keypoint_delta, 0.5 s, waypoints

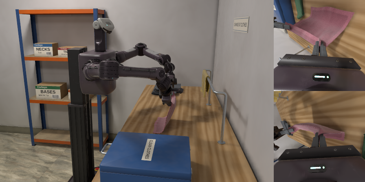R 201 478 1480, 25 76 60, -15 64 -75, 3. L 243 479 1701, 2 76 -65, 14 64 75, 3. Base. Camera 674, 0 26 97, 100 0 0

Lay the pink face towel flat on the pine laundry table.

R589614475498501500500495507 L589613483501496495502502502 B500500500
